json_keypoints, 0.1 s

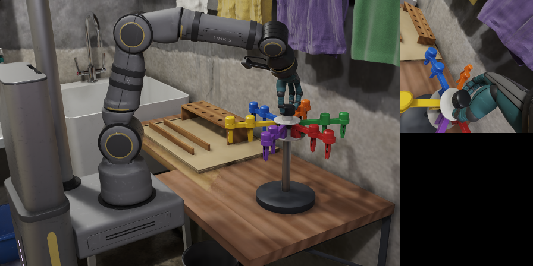R 454 -154 267, -2 0 -100, 93 37 -1, 42, tips 13 12 104, 18 66 105, 3 66 105. Base. Camera -318 -1054 632, 46 82 -34, 86 -50 -3
{"arm": {"points": [456.5, -154.0, 387.2, 425.8, -165.4, 267.7, 483.2, -142.4, 266.8], "thumb": [12.5, 12.0, 104.2], "index": [18.0, 66.3, 105.3], "middle": [3.4, 66.4, 105.4]}, "base": [0.0, 0.0, 0.000]}

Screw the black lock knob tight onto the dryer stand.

{"arm": {"points": [456.7, -154.3, 387.1, 437.5, -179.3, 267.2, 474.6, -129.5, 267.0], "thumb": [12.5, 12.2, 104.2], "index": [18.0, 66.2, 105.4], "middle": [3.4, 66.4, 104.8]}}
